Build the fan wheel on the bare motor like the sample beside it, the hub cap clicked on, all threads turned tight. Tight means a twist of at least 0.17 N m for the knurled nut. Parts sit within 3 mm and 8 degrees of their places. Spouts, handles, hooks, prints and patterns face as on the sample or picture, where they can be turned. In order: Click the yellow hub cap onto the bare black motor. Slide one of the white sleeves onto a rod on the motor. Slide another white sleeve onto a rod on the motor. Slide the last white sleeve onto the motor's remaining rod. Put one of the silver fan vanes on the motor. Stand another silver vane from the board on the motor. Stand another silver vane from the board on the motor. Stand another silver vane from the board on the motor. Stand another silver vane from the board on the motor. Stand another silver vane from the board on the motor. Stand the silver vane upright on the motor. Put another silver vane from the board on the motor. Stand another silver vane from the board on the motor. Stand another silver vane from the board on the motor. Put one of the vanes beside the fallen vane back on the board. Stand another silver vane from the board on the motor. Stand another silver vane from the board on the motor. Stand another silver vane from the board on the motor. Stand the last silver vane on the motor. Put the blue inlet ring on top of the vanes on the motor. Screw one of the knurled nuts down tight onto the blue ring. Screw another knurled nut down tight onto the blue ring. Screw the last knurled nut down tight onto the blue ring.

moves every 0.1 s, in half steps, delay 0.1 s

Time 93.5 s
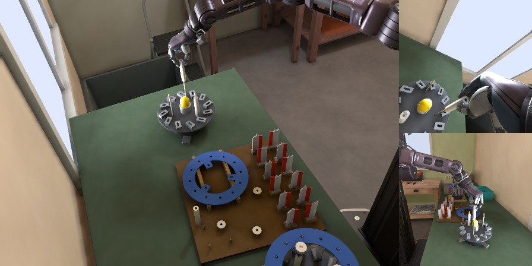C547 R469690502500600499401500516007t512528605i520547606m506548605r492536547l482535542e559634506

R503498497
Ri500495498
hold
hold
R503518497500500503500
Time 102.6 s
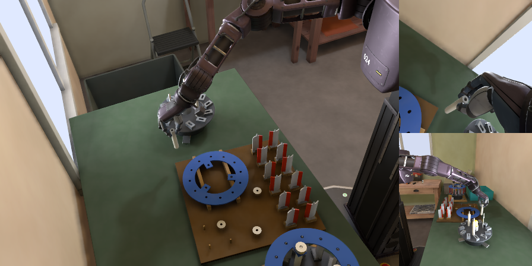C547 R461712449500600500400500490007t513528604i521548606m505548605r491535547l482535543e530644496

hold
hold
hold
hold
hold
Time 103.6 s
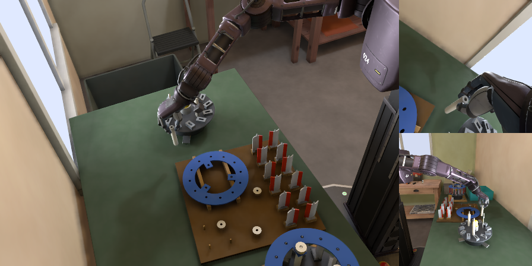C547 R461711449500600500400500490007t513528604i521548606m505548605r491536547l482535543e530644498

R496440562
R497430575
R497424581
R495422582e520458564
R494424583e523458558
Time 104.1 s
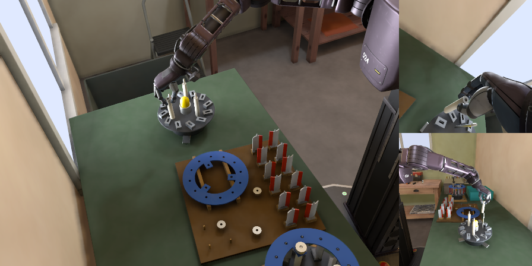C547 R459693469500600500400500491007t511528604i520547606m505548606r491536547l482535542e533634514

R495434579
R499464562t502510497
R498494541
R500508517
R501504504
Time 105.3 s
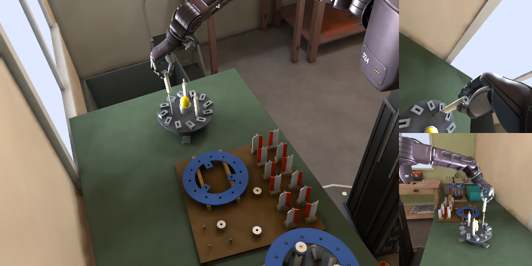C547 R458686483499600500400499491007t512528604i520547606m505548606r491536547l482535542e537631524

R507508499
R504506499500500503500
R501504499
R501504499
R501502499
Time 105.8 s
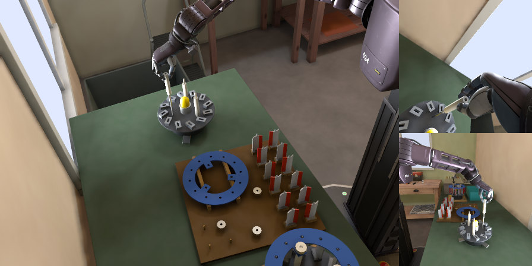C547 R458688483496600500401496491007t512528604i520547606m505548606r491536547l482535542e537632525

R500502500
R501506499
R503508497
hold
hold
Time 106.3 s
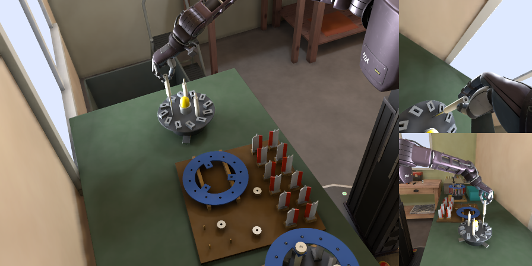C547 R458690483496600500401496491007t512528604i520547606m505548606r491536547l482535542e537632525

hold
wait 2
R504520499
R504542499
R503562497e496526493
R501570499e495528489
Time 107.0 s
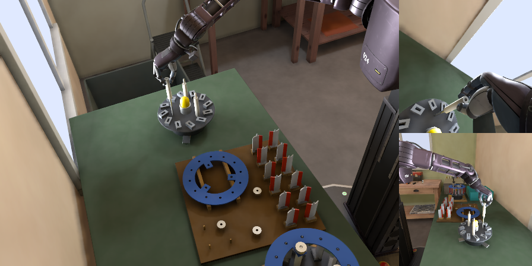C547 R458696483496600500401496491007t512528604i520547606m505548606r491536547l482535542e536636524

R501572499
R501568499
R503554497
R503538497500500503500
R503518500t502509497m500496498
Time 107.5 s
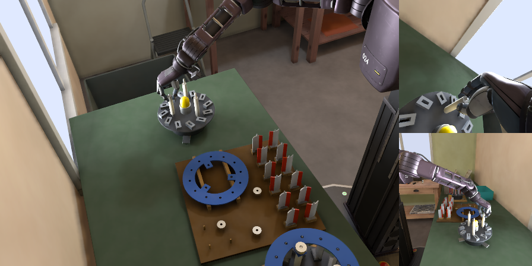C547 R458713483496600500401496491007t512528604i520547606m505548606r491536547l482535542e535644521

hold
hold
R503500497
hold
hold
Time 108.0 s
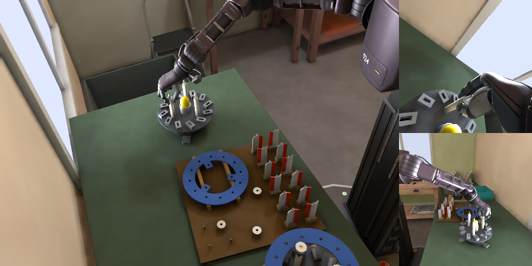C547 R458714483495600500401495491007t513528604i520547606m505547605r491536547l482535542e535645521

Rt501505499i499496499m500499500
R501498499t500499500i500499500m500499500
Rt500498500i500502500m500502500
Rt500496500i500504500m500504500
Rt500490500i501513499m500512500r500500501l500500501
Rt500492500i499512499m500511500r500498505l500498504
Rt500497500i499507499m500507500r500499504l500499503
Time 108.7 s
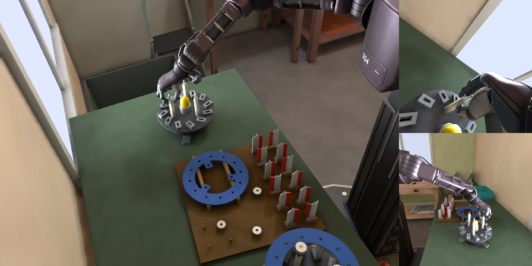C547 R458714483495600500401495491023t513520605i521556606m505556605r491536547l482535543e535645521

Rr500499505l501499505
Rr500499504
Rr500499504l501499503
Rr500500502
R503496497r500500501l500500501
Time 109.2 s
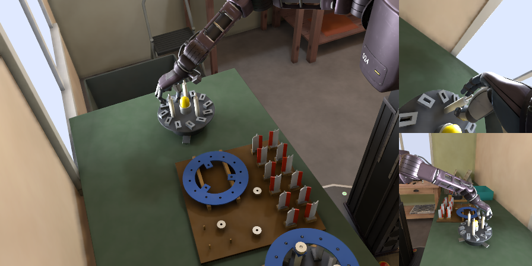C547 R458714483495600500401495491028t513519604i520560605m505560605r492534555l482533549e535645521

R503484497l500500501
R503464500
R503450500
R504444499
R513444493500492500500
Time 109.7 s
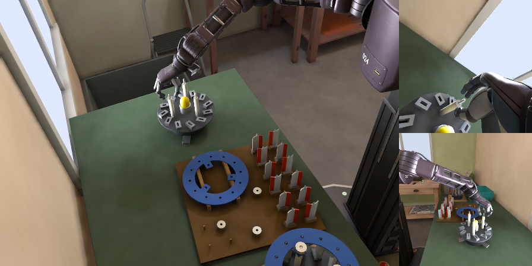C547 R458705483495600500401495491028t513519604i520560605m505560605r492534555l482533550e536640523

R531450487500482497500e515464527
R548466481501472499500
R561486477500466500500
R568502473499462499500
R568508473500460497500
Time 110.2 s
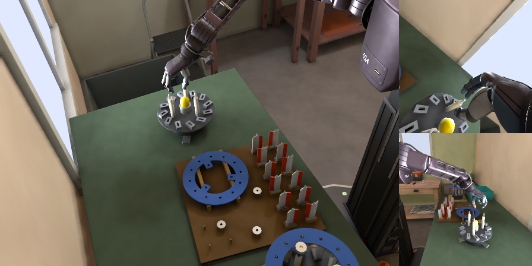C547 R470699479496600498406495466028t513519604i520560605m505560605r492534555l482533550e540635532

R567512472501460499500
R569512470501460499500e515494522
R570512472500460497500
R570510472500460497500
R570512472501460499500
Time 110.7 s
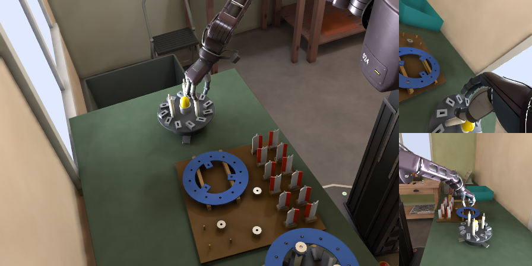C547 R487702472497600498424497435028t513519604i520560605m505560605r492534555l482533550e544635538

R570512472501460499500
R568512473500460497500
R568512473500460497500
R570512472501460499500
R568510473500460500500e501500501
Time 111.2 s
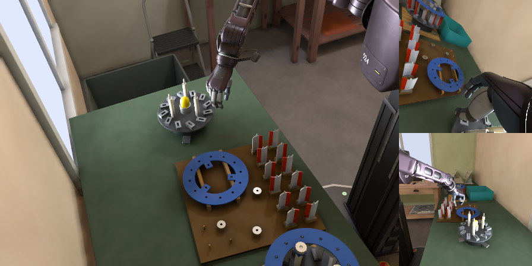C547 R505705466499600499452498413028t513519604i520560605m505560605r492534555l482533550e546636540

R570512472500460500500
R570512472501460499500
R570512472501460499500
R567510472501460499500
R568512473501460499500
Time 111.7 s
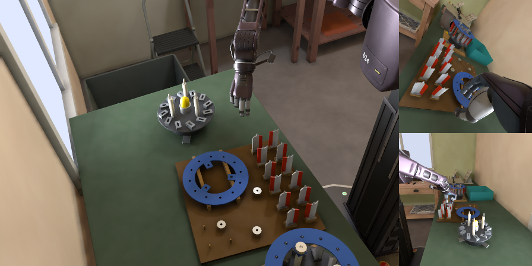C547 R523708460499600499486499401028t513519604i520560605m505560605r492534555l482533550e545637539

R570512472501460499500
R570518472501460499500e484506477
R567528472500462500500
R556540477500468500500
R536550485500480500500
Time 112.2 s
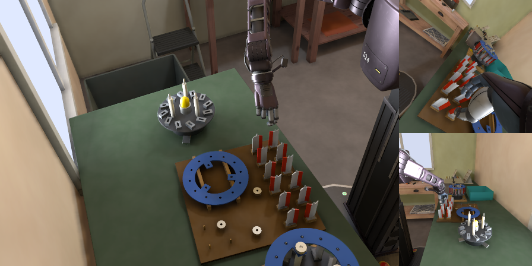C547 R539715453500600500520500402028t513519604i520560605m505560605r492534555l482533550e541640534

R516544493500490500500
R506522497
hold
R503498497
hold
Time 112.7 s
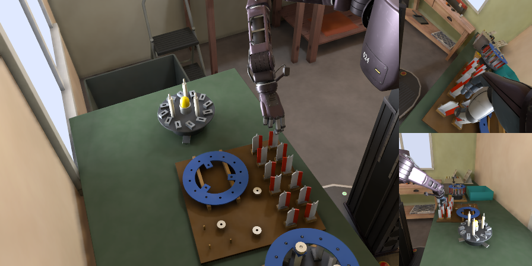C547 R541720453500600500524500403028t513519604i520560605m505560605r492534555l482533550e540644532

hold
R501518499t500505500i500496500m500495500
R503536500
R504540499t500505500i500496500m500495500
R501532499t500503500i500496500m500497500
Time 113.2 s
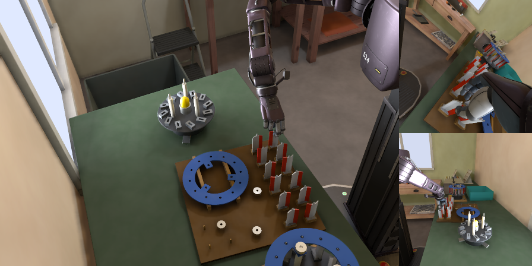C547 R542726453500600500524500403019t513524604i520556605m505555605r492534555l482533550e540648531

R501520499t500503499i500499500m500498499
Rt500507498i500497499m500496498r500500498l500500498
Rt500501500i500499500m500499500r500500501l501500500
Rt500504499i500498500m500498500r500500499l500500499
Rt500505499i499498500m500497500r500500497l500500498
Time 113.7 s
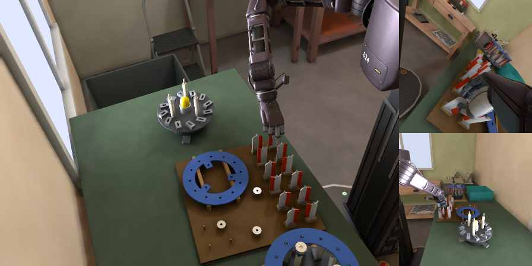C547 R541729453500600500524500403011t513528604i520553605m505552605r492534555l482533549e540649530

Rt500502501i500497501m500496501r500500501l500500501
Ri500497501m500497501r500500502
Rt500500501i501496500m500496500
Rt500503501i500494500m500495500
Rt500504500i500494500m500495500
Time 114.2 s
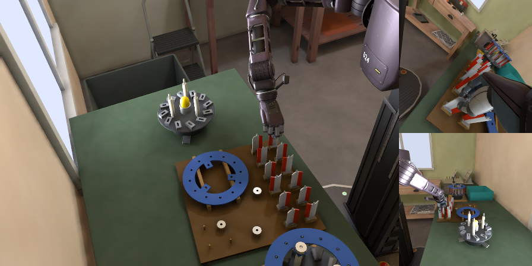C547 R541729453500600500524500403003t513531605i520547606m505546605r492534556l482533550e540649530

Rt500505500i500494500m500496500
Rt500504499i499498499m500498499
Rt500507497i499498498m500498498r500500498l500500498
R501488499501502501500
R500468500500504500500t501509497i499495499m500495498r500500497l501500498e500472506
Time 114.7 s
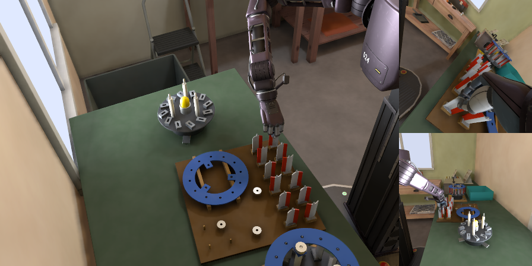C547 R541728453500600500524500403000t513533604i520545605m505545605r492534554l482533549e540649530

R486452514500518500500l501500498e512468524
R463450533500540500500e530472549
R447458548500558500500t500508498m499494498r500500498l500500498e541478560
R438468557497568500500
R435476557499570501500
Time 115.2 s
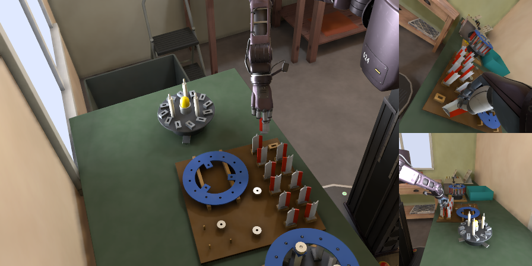C547 R531717462500600499486499401000t513533605i520544606m506544606r492534551l482533546e547642542

R435478557500570500500
R434478555500572500500
R435480557499570501500i500497499r500501499l500501499
R435480557500570503500
R435478557500570503500
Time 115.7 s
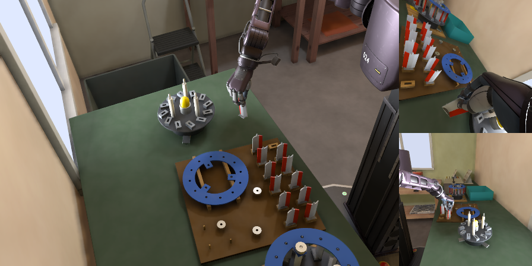C547 R513712477498600499430498428000t513533605i520544606m506543606r492534550l482534545e557645551

R437478555499570501500
R437480555500570500500e497498497
R435480557501570501500e492494494
R434478555500570503500e483496486
R435482554500570503500e479500481
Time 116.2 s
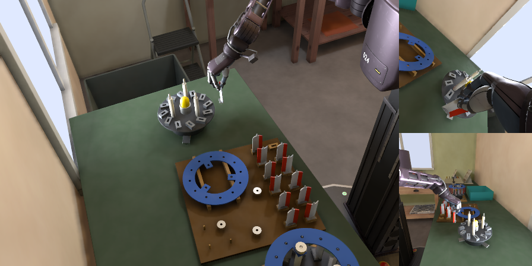C547 R496706492497600500401497483000t513533605i521544606m506544606r492534550l482534545e556645551

R435488554501570501500e472502474
R447504546501558501500e472504474
R467526529501538501500
R484530512501520501500
R496516504
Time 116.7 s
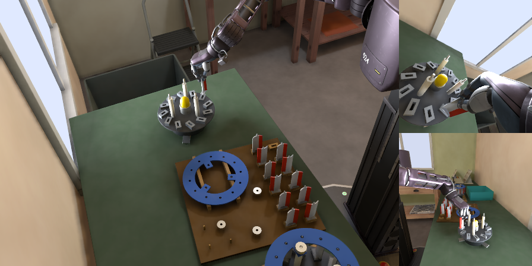C547 R484709502496600501404496526000t513533605i521544606m506544606r492534550l482534545e551647546

hold
hold
Rm499494496r500501499
hold
hold
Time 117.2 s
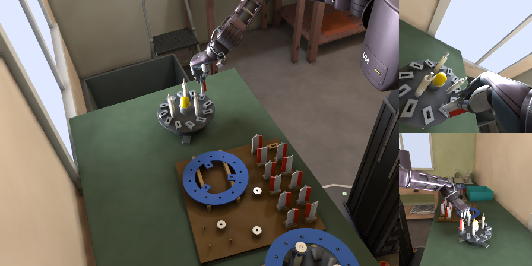C547 R484710503496600502404496527000t513533605i521544606m505543606r492535549l482534545e551647545

hold
R500504497504496499500
R499510496508492500500
R497514497507492502500
R497516497506492500500
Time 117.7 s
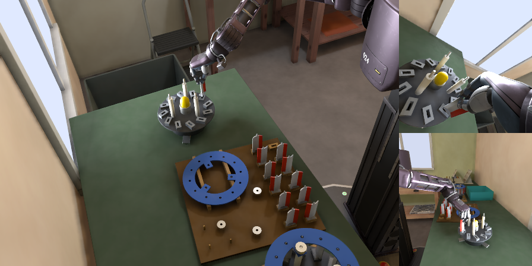C547 R483711502496600505403494523000t513533605i521544606m505543605r492535549l482534545e550648545

R500520497
R503524497
R503516500
Rt500509497m500496498
hold
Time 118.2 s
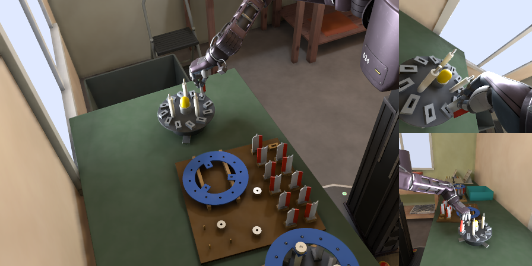C547 R483714502496600507402494520000t513533605i521544606m505543605r492535549l482534545e549649544

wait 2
Rt500504499i499498499m500498499
R500502500t500499500i500499500m500499500
Rt500498500i500502500m500502500
R501496499t500496500i500504500m500504500
R504478499t499492499i499507499m500510500r500500501l500500501
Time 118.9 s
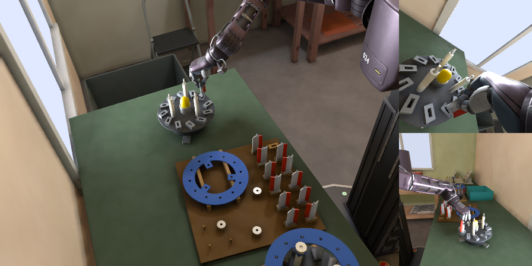C547 R483714502496600507402495520002t514530605i520544606m505545605r492535549l482534545e549649544

R504456496i500511500m500508500r500499504l500500502
R513448479501492501500t499497499i500510500l500500503
R525452460500482500500i500503499r500499504
R538468439500470500500i500499499e503480506
R548488426499464499500t500501500l500500501
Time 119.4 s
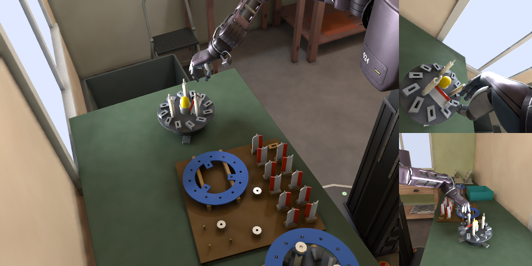C547 R487704495495600506401494509015t513525604i520553605m505553605r492534554l482534548e550645545

R553502416499460499500r500500501l500500501
R554506415499460499500
R553508416499458499500l501499502
R553508416499458499500
R553510416499460499500e481504477
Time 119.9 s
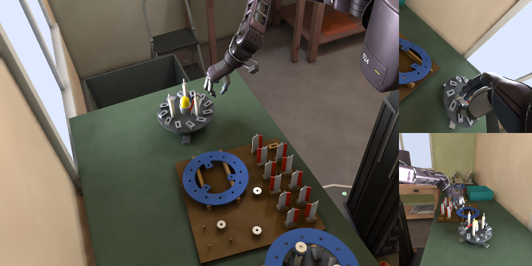C547 R501706474494600503404495473014t513526604i520553605m505553605r492534555l482533550e547646542

R551508415499460499500e477502470
R553508413500460497500e474506464
R553510416500460497500e474504464
R553508416499460499500
R551508418499460499500
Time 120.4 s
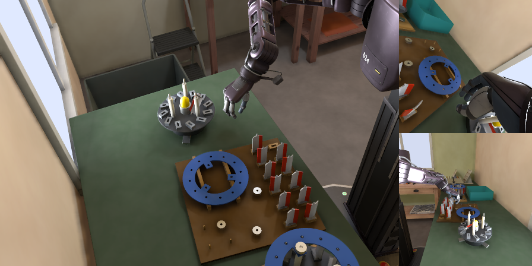C547 R514708453495600501420496440014t513526604i520553605m505553605r492534555l483533550e541647532

R553508416500460497500
R553508416500460497500
R553508416500460497500
R551508418499460499500e476500437
R551508418499460499500e477498430
